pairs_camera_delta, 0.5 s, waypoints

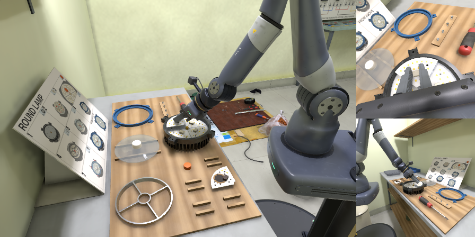R 2 -3 877, -61 39 69, 52 -46 72, 17. Camera 545, -2 -85 -52

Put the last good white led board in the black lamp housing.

position x=+0 y=+13 z=+10 rotation rx=+0.0 ry=+0.0 rz=+0.1 grip=-17
